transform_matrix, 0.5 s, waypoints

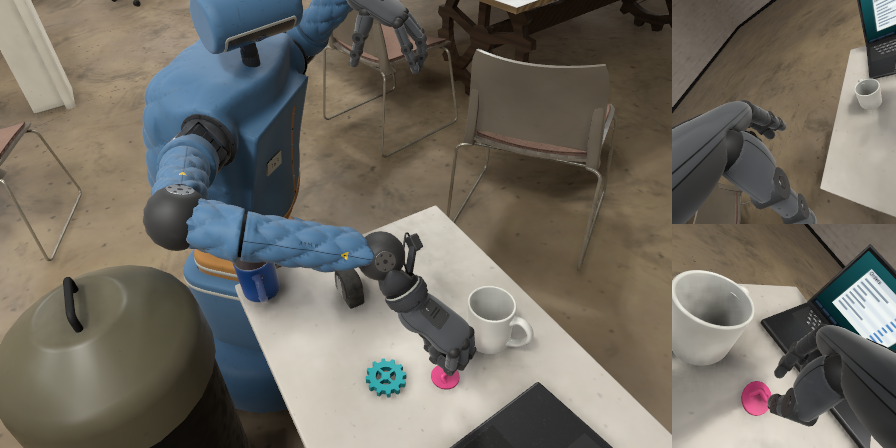R 676 -455 64, 0 -1 -100, 96 -29 0, 10, tips 17 28 123, 25 65 125, 6 43 75, -13 40 66. L 483 -85 390, 0 0 -100, -100 0 0, 96, tips 17 13 122, 29 -106 123, 6 -107 125, -18 -107 121. Camera 757 -970 815, -32 68 -65, 93 34 -10
right matrix: 0.290 0.957 -0.001 0.676 0.957 -0.290 -0.005 -0.455 -0.005 0.001 -1.000 0.064; gripper: 0.010; thumb: 0.017 0.028 0.123; index: 0.025 0.065 0.125; middle: 0.006 0.043 0.075; ring: -0.013 0.040 0.066
left matrix: 0.002 -1.000 0.004 0.483 -1.000 -0.002 0.001 -0.085 -0.001 -0.004 -1.000 0.390; gripper: 0.096; thumb: 0.017 0.013 0.122; index: 0.029 -0.106 0.123; middle: 0.006 -0.107 0.125; ring: -0.018 -0.107 0.121

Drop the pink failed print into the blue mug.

right matrix: 0.287 0.958 0.000 0.677 0.958 -0.287 -0.007 -0.455 -0.006 0.002 -1.000 0.026; gripper: 0.007; thumb: 0.017 0.031 0.123; index: 0.025 0.062 0.125; middle: 0.006 0.044 0.074; ring: -0.013 0.041 0.066
left matrix: 0.000 -1.000 -0.001 0.483 -1.000 0.000 0.001 -0.085 -0.001 0.001 -1.000 0.390
